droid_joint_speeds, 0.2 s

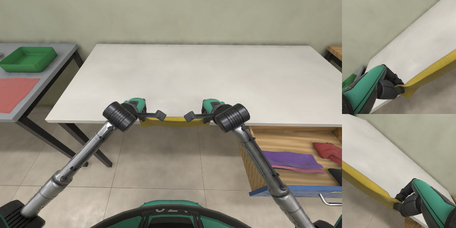R joints 3 21 -23 126 -2 -77 32, 443 -136 892, 13 0 -99, 99 0 13, 0, tips 15 35 125, 21 50 126, 5 51 127, -13 47 122, -28 49 110. L joints 11 28 -33 124 -1 -79 42, 450 115 891, 14 0 -99, -99 0 -14, 0, tips 16 -40 126, 22 -54 127, 3 -50 125, -13 -47 121, -28 -49 109. Torso joints 310. Base. Head 0 49. Camera 105 0 1359, 61 0 -79, 0 -100 0

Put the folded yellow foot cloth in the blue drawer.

[0.00, 0.00, 0.01, -0.01, 0.01, 0.01, 0.00, 1.00, 0.000, 0.000, 0.000, 0.000, 0.000, 0.000, 0.000, 0.000, 0.000, 0.000, 0.000, 0.000, 0.000, 0.000, 0.000, 0.01, -0.01, -0.01, -0.02, 0.00, 0.00, 0.00, 1.00, 0.000, 0.000, 0.000, 0.000, 0.000, 0.000, 0.000, 0.000, 0.000, 0.000, 0.000, 0.000, 0.000, 0.000, 0.000, 0.000, -0.029, -0.267, 0.00, 0.00, 0.00]
